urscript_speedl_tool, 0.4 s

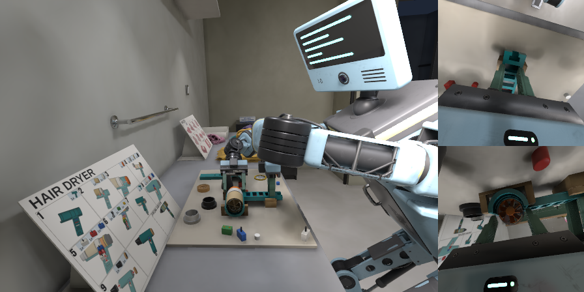R 40 358 782, -6 56 -83, 100 0 -7, 60. L 175 361 751, 1 100 0, -8 0 -100, 26. Base. Camera 424, -1 23 97, 100 5 0

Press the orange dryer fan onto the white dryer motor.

speedl(in_tool([-0.051, 0.017, -0.065, -0.01, 0.13, 0.02]), a=5) # right
rq_move(116) # right
speedl(in_tool([0.000, 0.000, -0.001, 0.00, 0.00, 0.00]), a=5) # left
rq_move(195) # left
set_base([0.000, 0.000, 0.000])
